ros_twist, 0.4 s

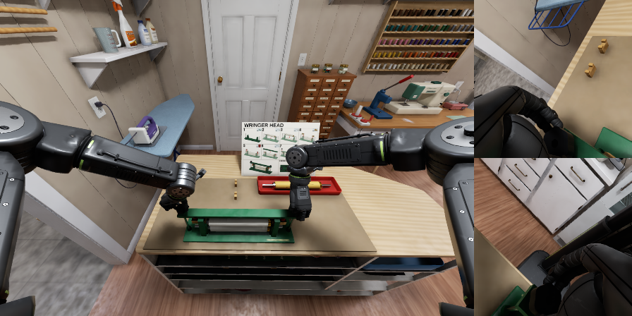R 446 -209 173, 15 1 -99, -99 -8 -15, 30, tips 12 15 104, 20 58 105, 5 58 105, -9 36 47, -18 35 43. L 453 203 173, -7 -13 -99, -40 -90 15, 29, tips 12 -16 105, 20 -57 105, 5 -59 106, -9 -36 47, -19 -35 43. Base. Camera 140 1 669, 76 1 -65, 1 -100 0

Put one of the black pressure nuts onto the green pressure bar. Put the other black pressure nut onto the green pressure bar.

right_twist: {linear: {x: -0.001, y: 0.001, z: -0.006}, angular: {x: 0.00, y: 0.00, z: 0.00}}
right_gripper: {position: 0.015}
right_thumb: {thumb_x: 0.005, thumb_y: 0.006, thumb_z: 0.000}
right_index: {index_x: 0.000, index_y: 0.000, index_z: 0.000}
right_middle: {middle_x: 0.000, middle_y: -0.002, middle_z: 0.000}
right_ring: {ring_x: 0.000, ring_y: 0.000, ring_z: 0.000}
right_little: {little_x: 0.000, little_y: 0.000, little_z: 0.000}
left_twist: {linear: {x: -0.001, y: 0.000, z: -0.007}, angular: {x: 0.00, y: 0.00, z: 0.00}}
left_gripper: {position: 0.014}
left_thumb: {thumb_x: 0.000, thumb_y: -0.013, thumb_z: -0.004}
left_index: {index_x: -0.001, index_y: 0.005, index_z: -0.002}
left_middle: {middle_x: 0.000, middle_y: 0.005, middle_z: -0.003}
left_ring: {ring_x: 0.000, ring_y: 0.000, ring_z: 0.000}
left_little: {little_x: 0.000, little_y: 0.000, little_z: 0.000}
cmd_vel: {linear: {x: 0.000, y: 0.000}, angular: {z: 0.000}}
